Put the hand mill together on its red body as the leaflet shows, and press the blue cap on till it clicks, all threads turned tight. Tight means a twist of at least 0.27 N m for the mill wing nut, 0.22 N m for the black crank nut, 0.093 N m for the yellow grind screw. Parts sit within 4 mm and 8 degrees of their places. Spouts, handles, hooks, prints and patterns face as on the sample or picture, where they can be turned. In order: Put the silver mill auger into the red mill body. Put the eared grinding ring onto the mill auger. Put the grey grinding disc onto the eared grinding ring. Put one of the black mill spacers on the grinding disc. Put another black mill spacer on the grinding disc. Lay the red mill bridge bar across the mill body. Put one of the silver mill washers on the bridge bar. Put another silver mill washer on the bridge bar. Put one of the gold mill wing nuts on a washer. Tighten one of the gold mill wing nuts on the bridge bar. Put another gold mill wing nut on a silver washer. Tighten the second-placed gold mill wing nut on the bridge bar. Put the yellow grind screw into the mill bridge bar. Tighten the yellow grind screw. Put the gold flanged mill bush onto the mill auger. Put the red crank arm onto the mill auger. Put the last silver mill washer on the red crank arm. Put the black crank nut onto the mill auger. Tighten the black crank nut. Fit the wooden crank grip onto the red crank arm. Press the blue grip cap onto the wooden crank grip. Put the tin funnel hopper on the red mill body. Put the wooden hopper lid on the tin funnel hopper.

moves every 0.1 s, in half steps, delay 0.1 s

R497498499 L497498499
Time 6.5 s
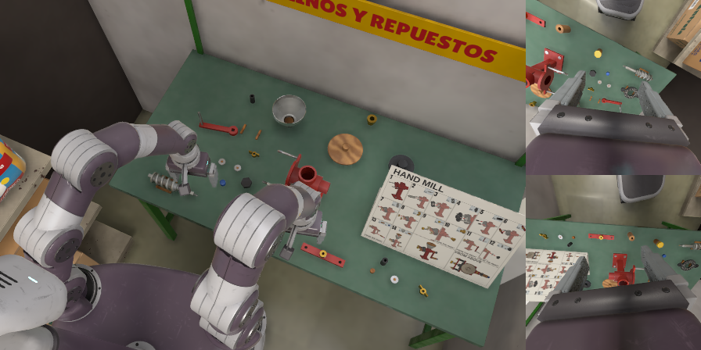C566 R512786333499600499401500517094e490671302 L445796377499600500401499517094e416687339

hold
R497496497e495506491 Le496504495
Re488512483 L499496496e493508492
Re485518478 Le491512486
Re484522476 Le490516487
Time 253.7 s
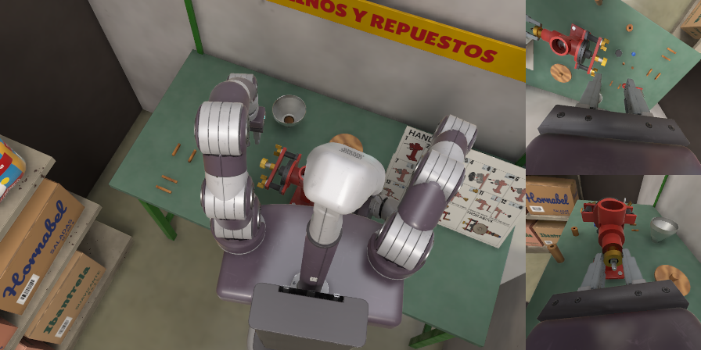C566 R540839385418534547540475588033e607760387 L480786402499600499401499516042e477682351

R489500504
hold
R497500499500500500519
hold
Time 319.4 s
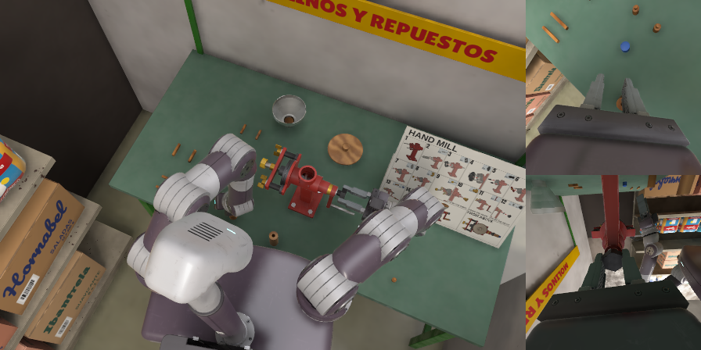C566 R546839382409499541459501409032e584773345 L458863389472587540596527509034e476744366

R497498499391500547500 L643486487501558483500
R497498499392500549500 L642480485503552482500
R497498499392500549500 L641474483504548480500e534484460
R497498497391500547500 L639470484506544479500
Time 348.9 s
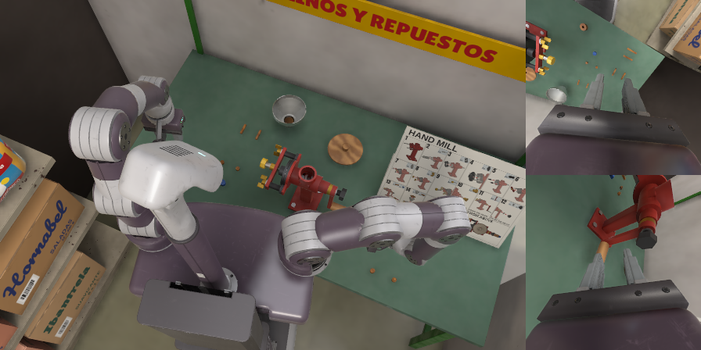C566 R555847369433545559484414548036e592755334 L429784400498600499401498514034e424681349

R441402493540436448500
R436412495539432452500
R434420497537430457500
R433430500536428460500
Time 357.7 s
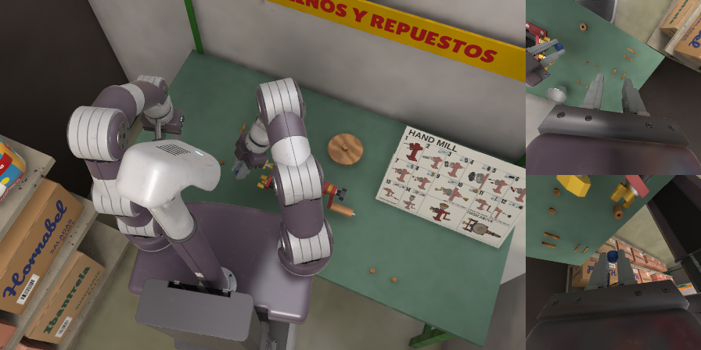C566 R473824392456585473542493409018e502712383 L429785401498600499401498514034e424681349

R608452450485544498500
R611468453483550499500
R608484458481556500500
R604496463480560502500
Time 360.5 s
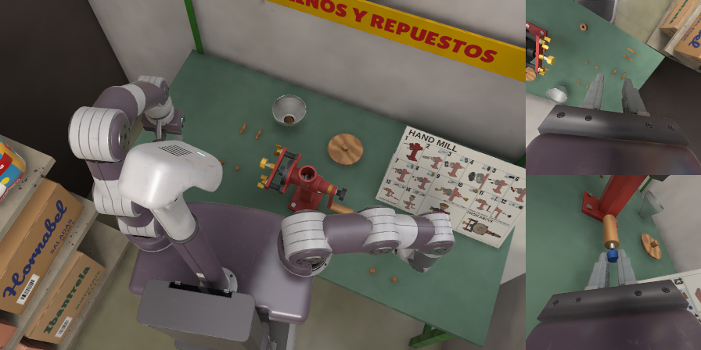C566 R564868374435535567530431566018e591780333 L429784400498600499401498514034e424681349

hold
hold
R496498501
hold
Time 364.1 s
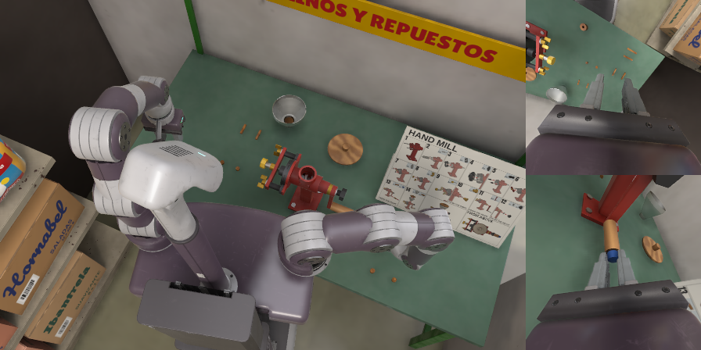C566 R560868376435536567530431566018e591779335 L429784400498600499401498514034e424681349

hold
R493498504
R487500506
R483500507
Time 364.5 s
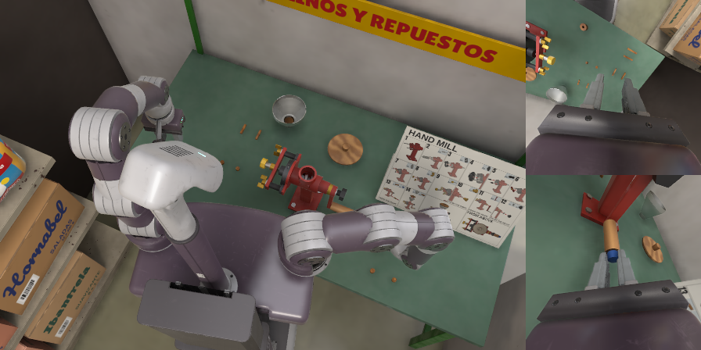C566 R560868376436537567530431566018e591779335 L429784400498600499401498514034e424681349

R480498508
R480498508
hold
hold
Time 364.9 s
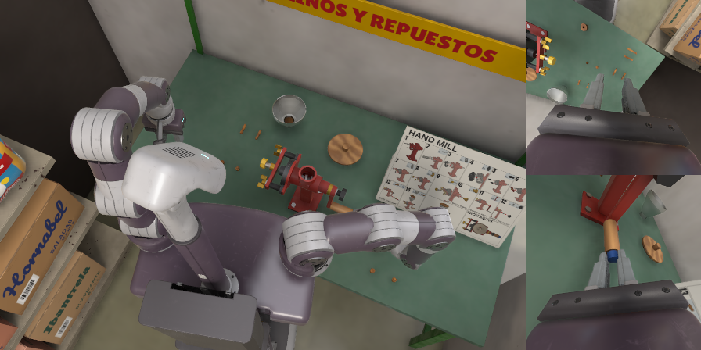C566 R560869376436537567530431566018e591778336 L430784400498600499401498514034e424681349

hold
R492496502
R502494499
R504494499
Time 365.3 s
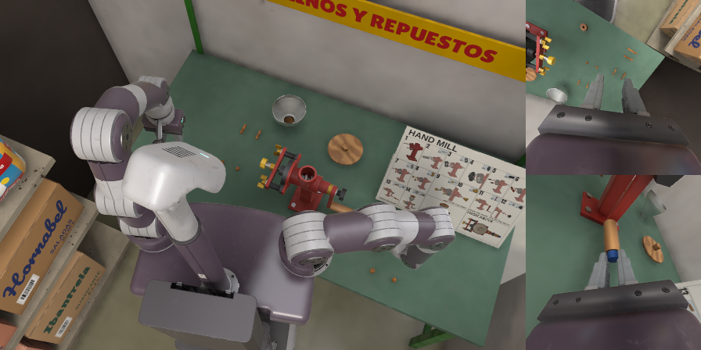C566 R560869376436537567530431566018e591778336 L429784400498600499401498514034e424681349

R500496500501500502516
hold
hold
hold
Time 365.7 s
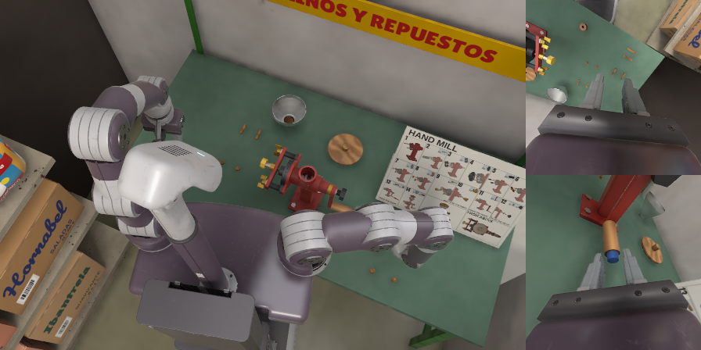C566 R560868377435536567530431566034e591779336 L429784400498600499401498514034e424681349

hold
hold
hold
hold
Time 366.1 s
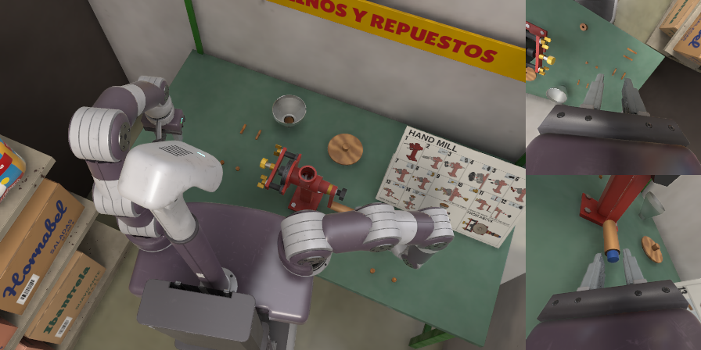C566 R560868376435536567531431566034e591779336 L429784400498600499401498514034e424681349

hold
hold
R519486479500500500506
R539476463499502498500
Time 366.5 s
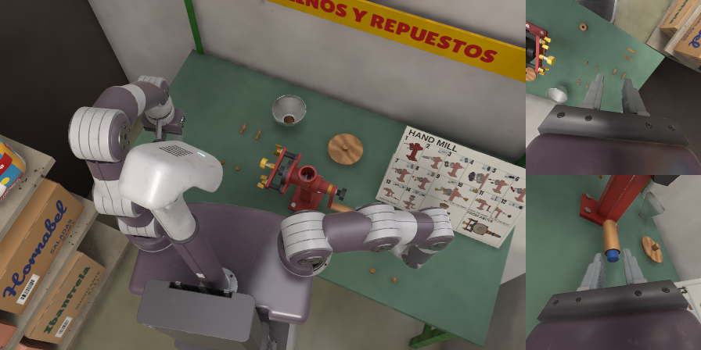C566 R560868376435536567531431566034e591779336 L429784400498600499401498514034e424681349

R556468464501508496500
R561464481502518493500
R566462503505532494500
R568460523508546500500
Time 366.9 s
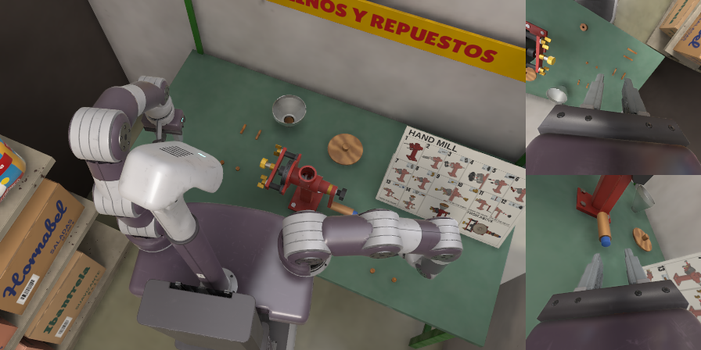C566 R573861370443537573534430563040e593773328 L429784400498600499401498514034e424681349

R566456538509556503500
R566454544506560506500
R563454547504560507500
R560454550502562508500
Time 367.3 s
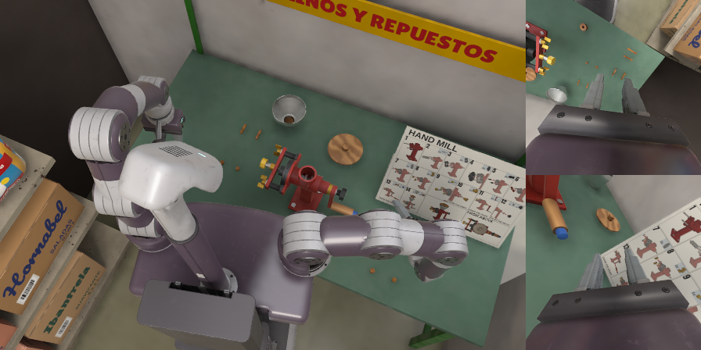C566 R587853378475533591557429541040e593767324 L429784400498600499401498514034e424681349

R554452552498562507500
R552452551491560505500
R545452549485558500500
R537452545482554495500
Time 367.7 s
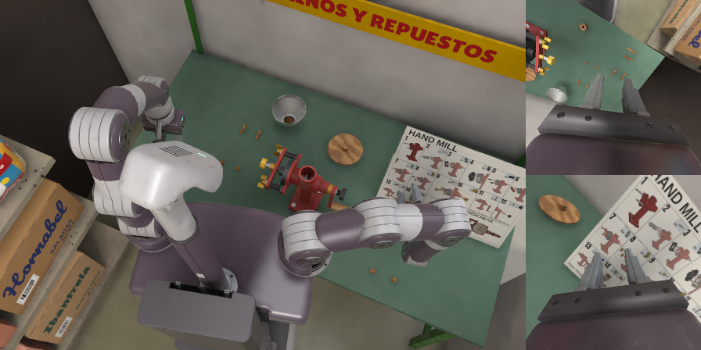C566 R599843388514536592572432516040e592755333 L429784400498600499401498514034e424681349

R530452541478550490500
R522454537476546484500
R515454533477544480500
R509452529478542477500
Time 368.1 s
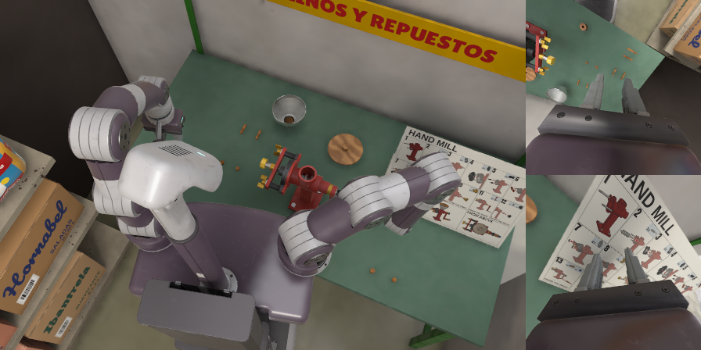C566 R606834396547548574569428502040e584740352 L429784400497600499401498514034e424681349

R504450526480542475500
R499452523483542472500
R493452519487542471500
R490452514489544472500
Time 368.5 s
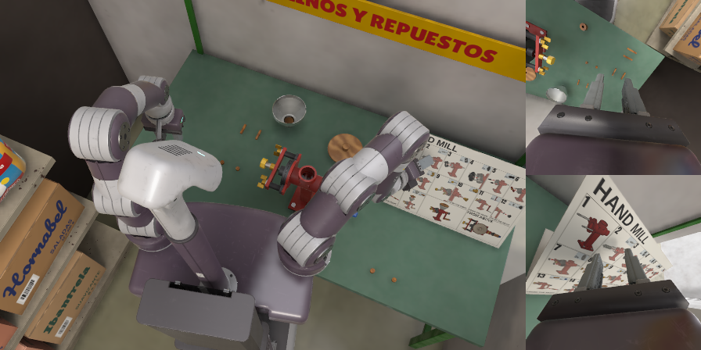C566 R607825401574545550555416495040e568730372 L429784400497600499401498514034e424681349

R485452511495548472500
R480454508502552472500
R476456503509556476500
R473460500517558482500
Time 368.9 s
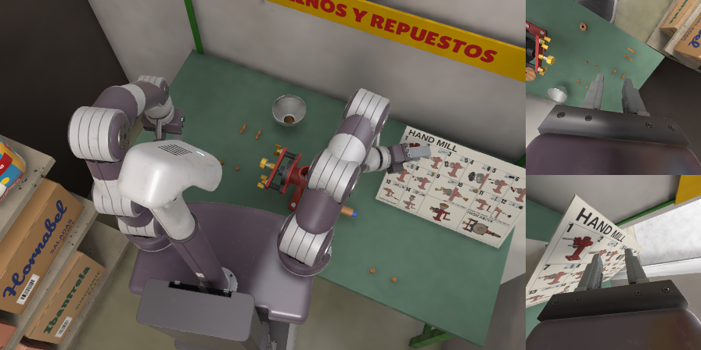C566 R605815403593530519533408482040e550729386 L429784400498600499401498514034e424681349

R470466497524558488500
R467470496529560493500
R467476496533560498500
R467482496536560501500
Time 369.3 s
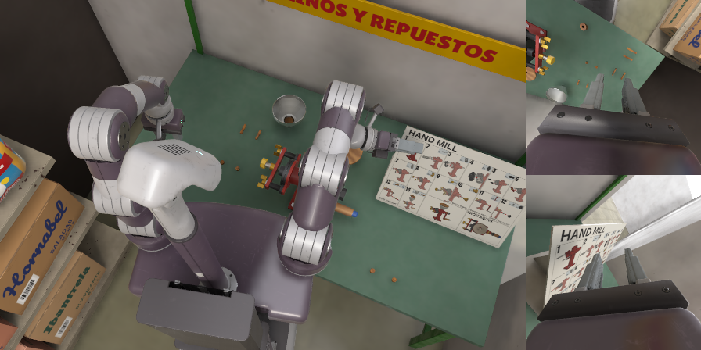C566 R599808403596522483513411455040e538730393 L429784400498600499401498514034e424681349

R467486494538558507500
R465488494539556511500
R465490496538554515500
R467494496537554518500
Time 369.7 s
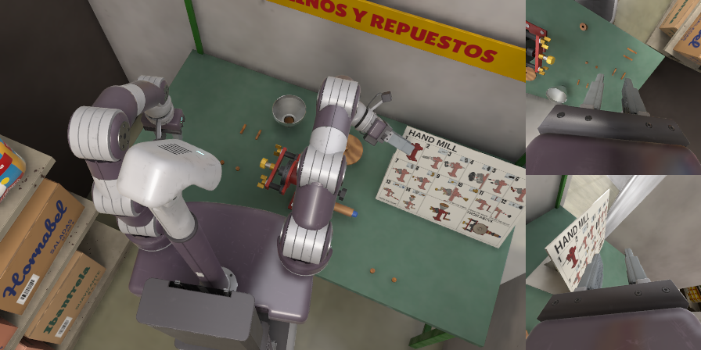C566 R592806402581535454493427432040e535728394 L429784400498600499401498514034e424681349

R468496497535552518500
R468498497534550521500
R468498499530548522500
R473500500526542521500
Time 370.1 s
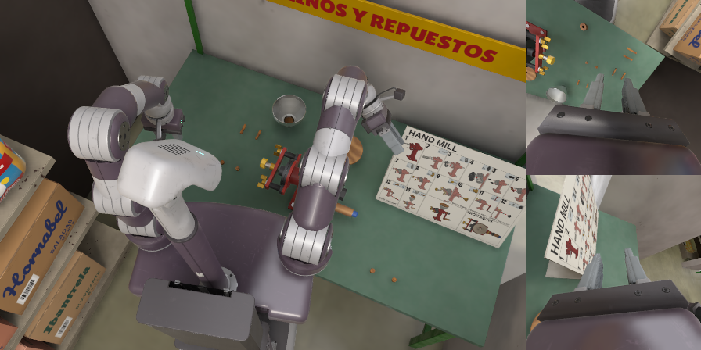C566 R585805402555558440475443422040e537723392 L429784400498600499401498514034e424681349

R480502498520532517500
R486502496514522510500
R492500496506512506500
R497500499
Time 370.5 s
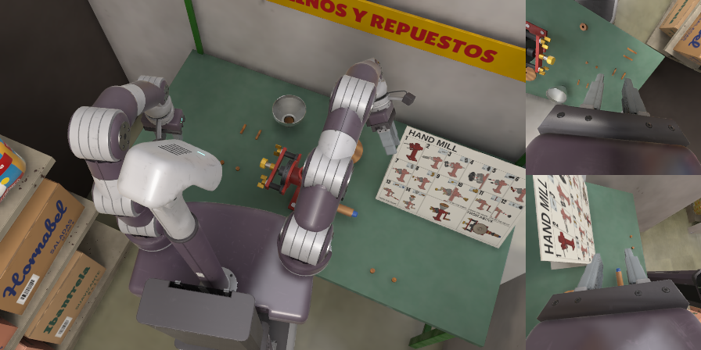C566 R582806402536570438463450422040e541720389 L429784400498600499401498514034e424681349

hold
hold
hold
hold
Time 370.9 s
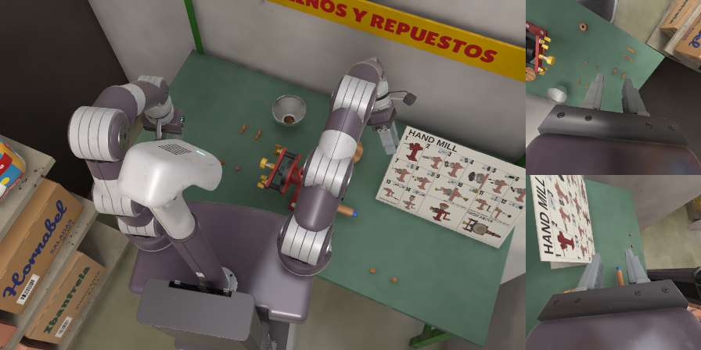C566 R582806402534571438463449422040e542721389 L429784400498600499401498514034e424681349

R498498494
hold
hold
hold
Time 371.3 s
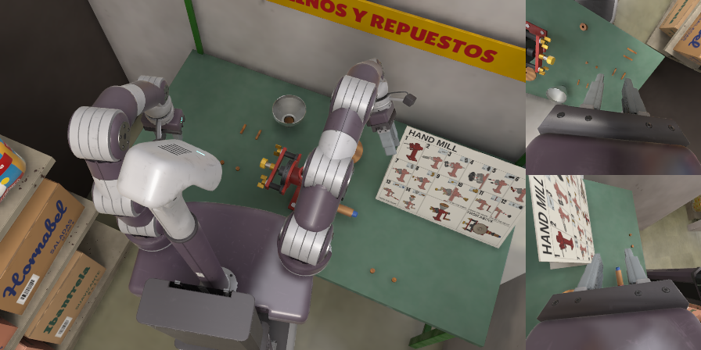C566 R582806401535570438463449422040e542720389 L429784400498600499401498514034e424681349

hold
hold
B501497500
B503488500
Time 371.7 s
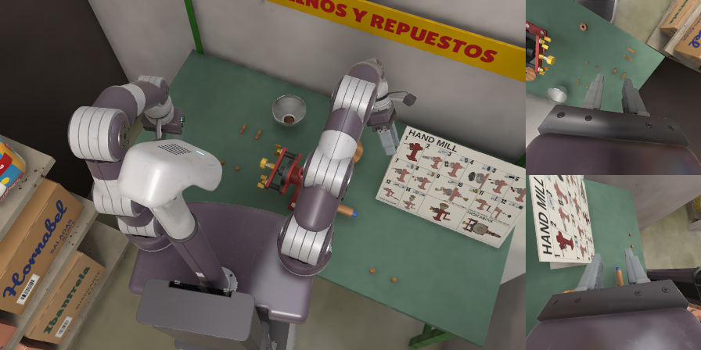C566 R582806401535570438463449422040e542720389 L429784400498600499401498514034e424681349

B507475500
B510462500
B513452500
B515444500
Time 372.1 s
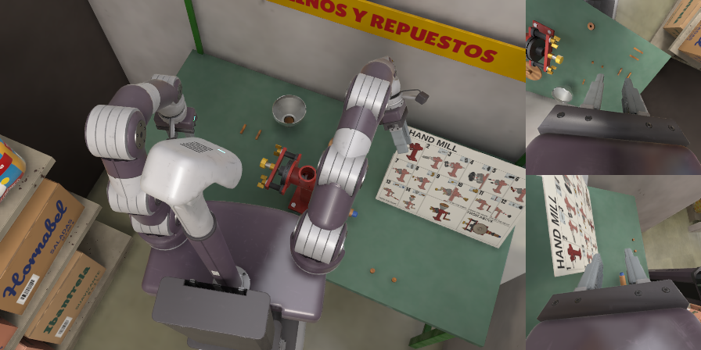C566 R593806402535570438463450422040e551721390 L440785402498600499401498514034e433681350

B517439500
B517437500
B516440499
B515445499
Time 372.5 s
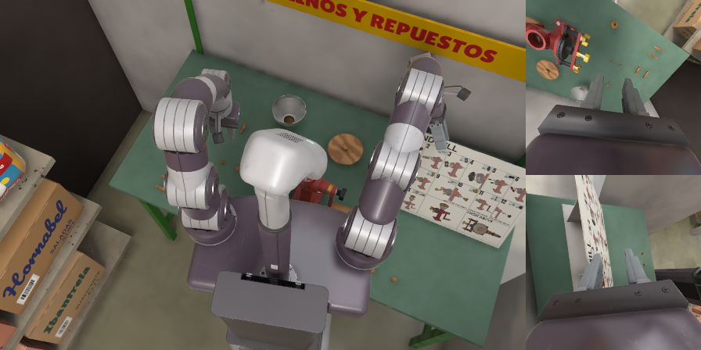C566 R620806405535570438463449422040e577720392 L467784404498600499401498514034e459681353

B513453500
B510463500
B507476500
B503489500
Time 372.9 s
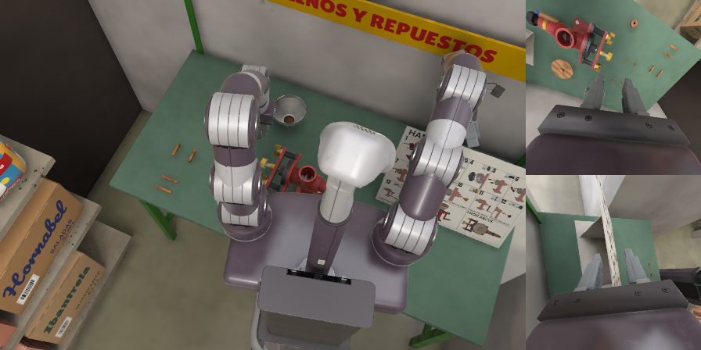C566 R640807407534571438463449422040e598720394 L487784406497600499401497514034e480681354

hold
hold
hold
hold
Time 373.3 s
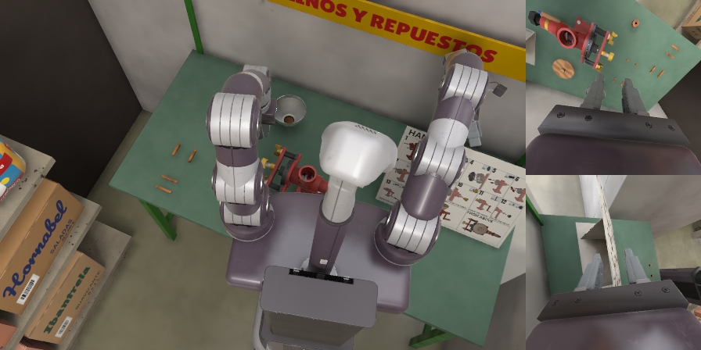C566 R640806407535570438463449422040e600720394 L487784406498600499401498514034e483681355

hold
hold
hold
hold
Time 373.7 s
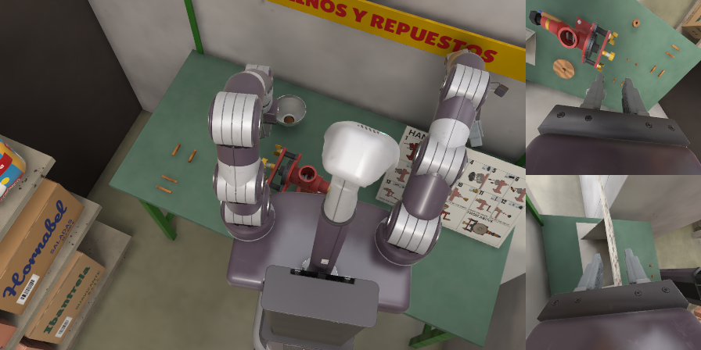C566 R641806407534570438463449422040e601720395 L488784406498600499401498514034e483681355

hold
hold
hold
hold
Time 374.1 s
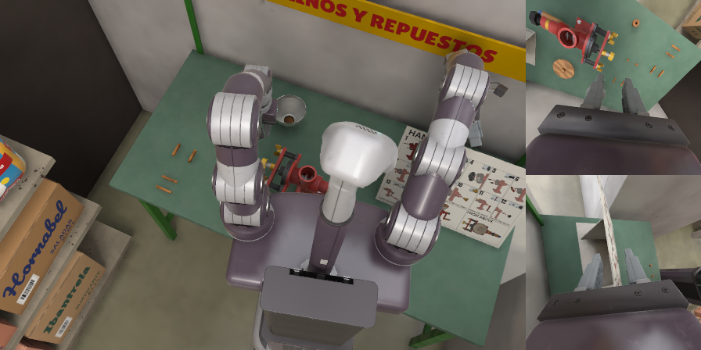C566 R640806407534570438463449422040e601720394 L488784406498600499401498514034e483681355

hold
hold
hold
hold
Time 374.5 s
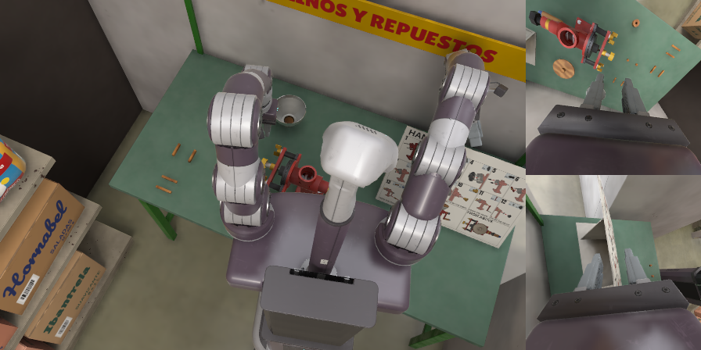C566 R640806407534570438463449422040e601720394 L488784406498600499401498514034e483681355

hold
hold
hold
hold
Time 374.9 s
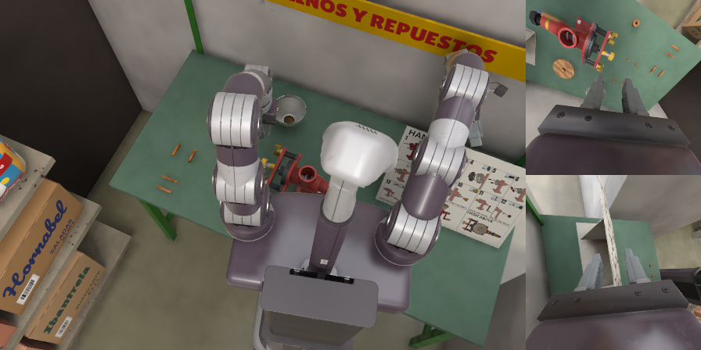C566 R640806407534570438463449422040e601720394 L488784406498600499401498514034e483681355

R503522491
R509544482
R512552477
R513546475
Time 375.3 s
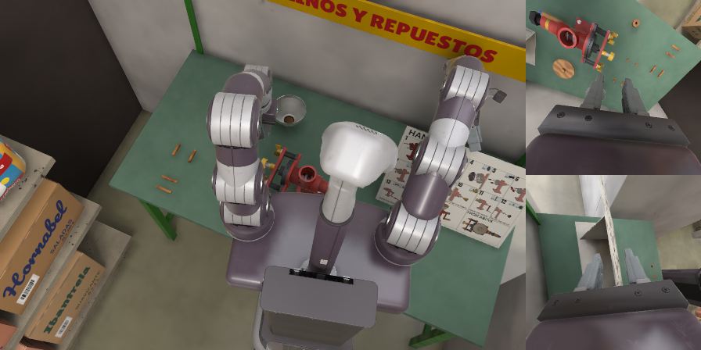C566 R642812405534570438463449422040e602723395 L488784406498600499401498514034e483681355

R514540472
R516534470
R514528471
R511522476
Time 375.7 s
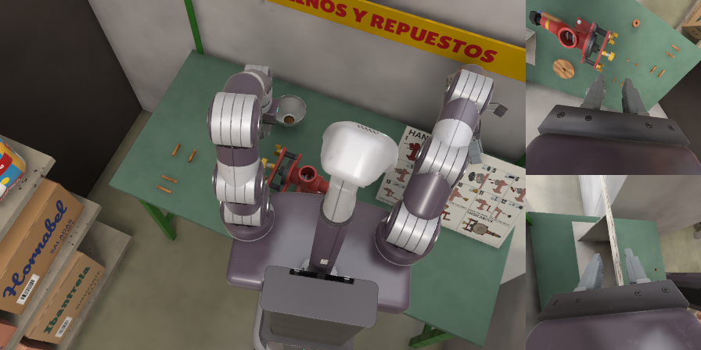C566 R645821399534570438463449422040e605727395 L488784406498600499401498514034e483681355

R506514486
hold
hold
R497496499502500499460
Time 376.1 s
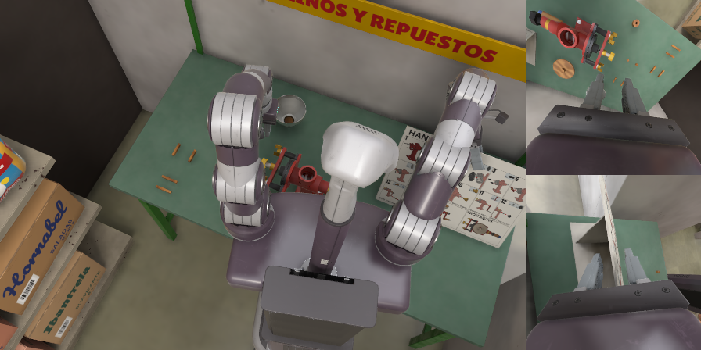C566 R646824397534571438463449422040e607728395 L488784406498600499401498514034e483681355

hold
R499498498500500500500
hold
hold
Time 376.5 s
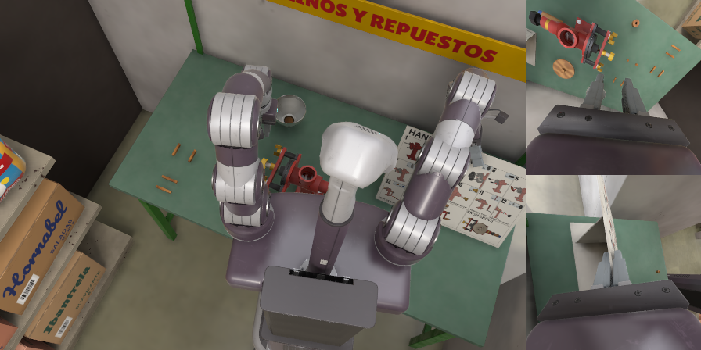C566 R646823397534571438463450422007e607728395 L488784406498600499401498514034e483681355

hold
hold
hold
hold
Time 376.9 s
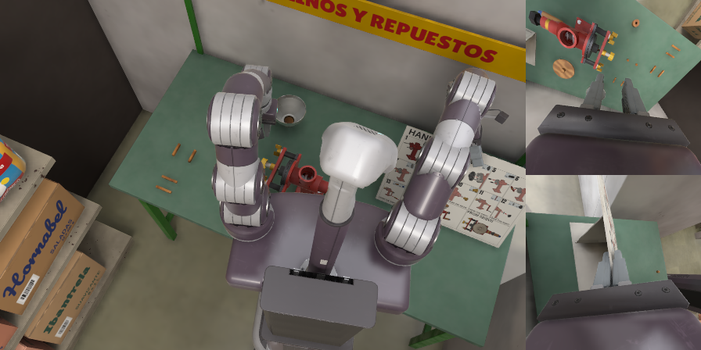C566 R646823397534571438463449422007e607728395 L488784406498600499401498514034e483681355

R497486490
R491474478
R479476452
R467484429
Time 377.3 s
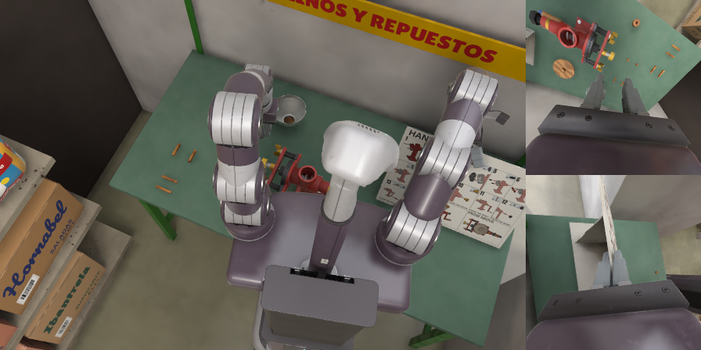C566 R645821394535571439463451421007e606725393 L488784406498600499401498514034e483681355

R461492414
R460494412
R460496412
R462498418
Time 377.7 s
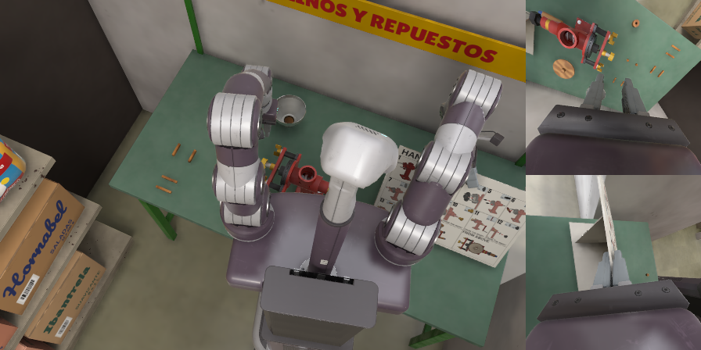C566 R637820377535571440463451421007e604716388 L488784406498600499401498514034e483681355

R469502434
R479506454
R488514474
R495516489
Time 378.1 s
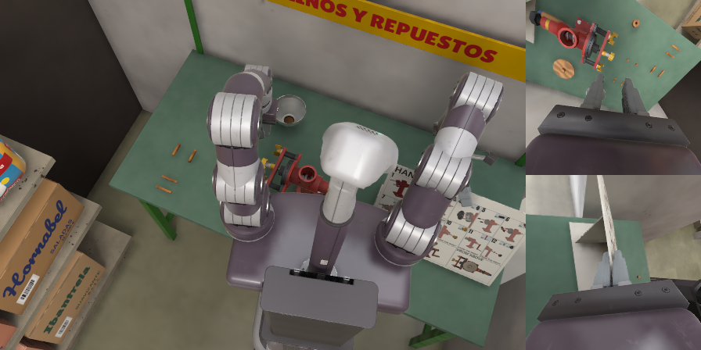C566 R632821365535571439463450421007e602713384 L488784406498600499401498514034e483681355

R497510497
R499506498500500500533
hold
hold
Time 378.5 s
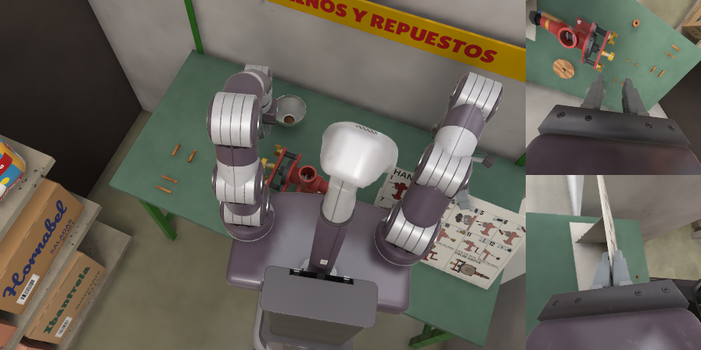C566 R631823364534571438463449422025e603715385 L488784406498600499401498514034e483681355

hold
hold
hold
hold
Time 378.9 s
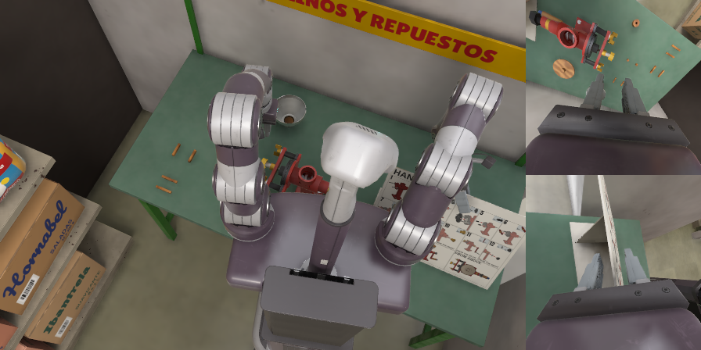C566 R631824364534571438463449422040e603716385 L488784406498600499401498514034e483681355

hold
R498498501
hold
hold
